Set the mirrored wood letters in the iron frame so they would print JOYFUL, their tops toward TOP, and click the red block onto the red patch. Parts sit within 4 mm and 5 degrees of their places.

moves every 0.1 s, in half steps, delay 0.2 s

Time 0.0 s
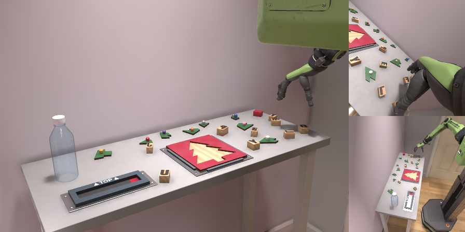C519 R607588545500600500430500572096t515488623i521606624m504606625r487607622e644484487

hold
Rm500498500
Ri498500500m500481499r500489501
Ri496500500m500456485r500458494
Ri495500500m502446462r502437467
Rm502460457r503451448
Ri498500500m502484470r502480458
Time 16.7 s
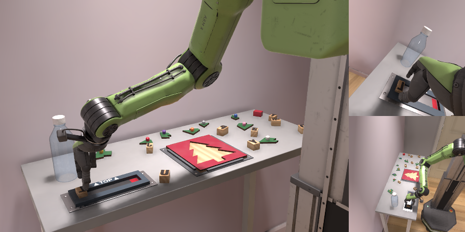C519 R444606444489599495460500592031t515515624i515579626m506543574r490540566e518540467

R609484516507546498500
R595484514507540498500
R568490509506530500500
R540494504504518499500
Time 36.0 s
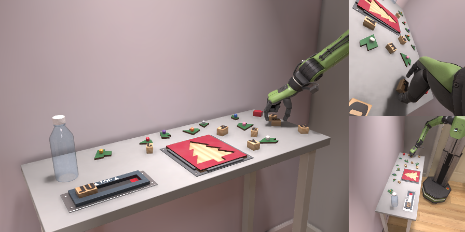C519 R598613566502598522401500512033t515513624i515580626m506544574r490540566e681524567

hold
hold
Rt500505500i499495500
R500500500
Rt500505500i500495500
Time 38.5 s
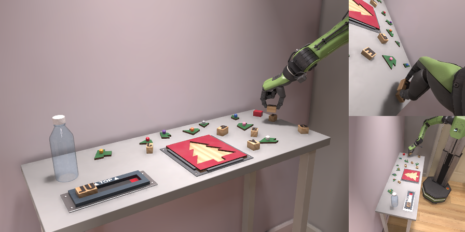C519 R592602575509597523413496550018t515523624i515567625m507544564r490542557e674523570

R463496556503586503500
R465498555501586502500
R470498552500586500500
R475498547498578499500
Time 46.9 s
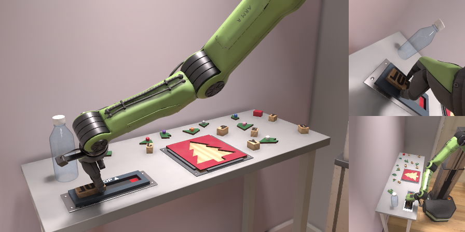C519 R448613449518598513450498587019t514523624i515568626m507545563r490542556e518542448

Rt500496500i500503500
Rt500493500i500509500m500499503r500499502
Rt501495500m500500506r500499505
Rm500500506r500499505
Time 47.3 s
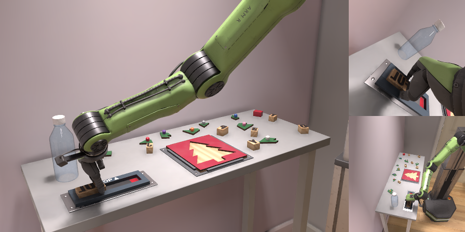C519 R448613449518598513450498587024t514519624i514572626m507545563r490542556e518542448

Rm500500506r500499506
Ri501500500m500499505r500499505
R500498500
Rm499500502
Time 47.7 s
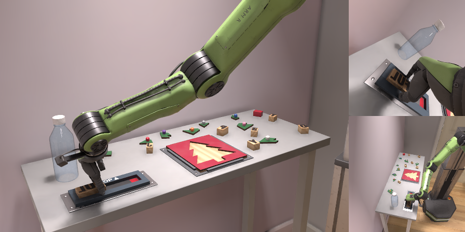C519 R448613449518598513450498587031t515515624i514579626m507544571r490541563e518542448

R500492500r500500501
R500484500502500501500t500501500m500500501
R502476501504498501500
R506468502506498502500
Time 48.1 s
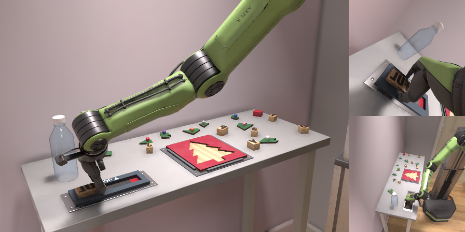C519 R448612449518598513450497587031t515515624i515578626m506544574r490540566e518542448

R514468504505496503500
R524476504505494505500
R546482508506488508500
R568482509506484510500
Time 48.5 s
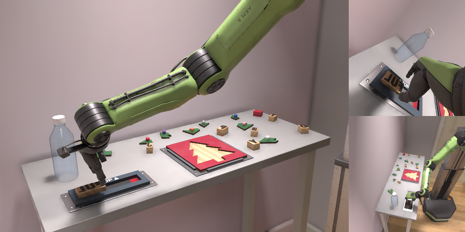C519 R450606450515597517448493585031t515515624i515578626m506543574r490540566e519541452

R593482510506484508500
R614482507503486505500
R627486504500488500500
R632494501497494497500
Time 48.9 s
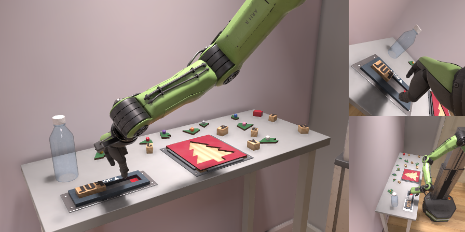C519 R468602452506597523439486578031t515515624i515578626m506543574r490540566e533538471

R622498501495500495500
R606502499494502492500
R582504496496504493500
R555506496498504493500
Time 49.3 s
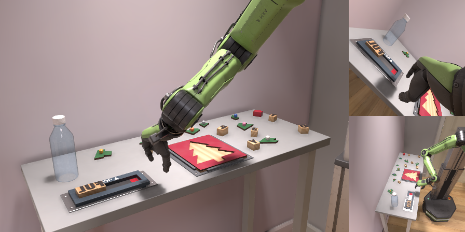C519 R494600453508598520436489576031t515515624i515578626m506543574r490540566e545533483

R530504497499504496500
hold
hold
hold
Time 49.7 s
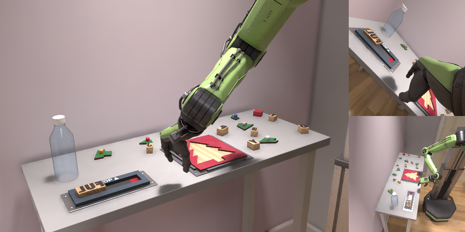C519 R501601452511598519438492578031t515515624i515578626m506543574r490540566e549533484

hold
B497500499
B489500495
B476500490
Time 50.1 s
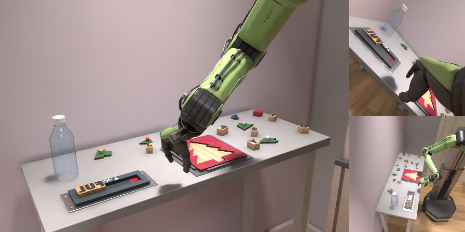C519 R501601452512598519438492578031t515515624i515578626m506543574r490540566e549534484

B464501484
B453501480
R507498506 B444501477
B438501475
